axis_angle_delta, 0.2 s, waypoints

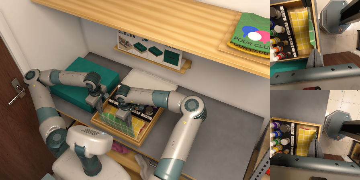R 417 146 146, 0 0 -100, -99 -12 0, 2. L 392 331 149, 0 1 -100, -99 -12 0, 2. Base. Camera -155 -443 1404, 48 43 -77, 61 -79 -7

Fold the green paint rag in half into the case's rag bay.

right position: 1.0 0.0 -1.8; rotation: 0.68 -0.65 -0.35 0.1; gripper: 0.0
left position: 1.0 0.2 -1.8; rotation: -0.09 -1.00 -0.02 0.1; gripper: 0.0
base: 0.0 0.0 0.0
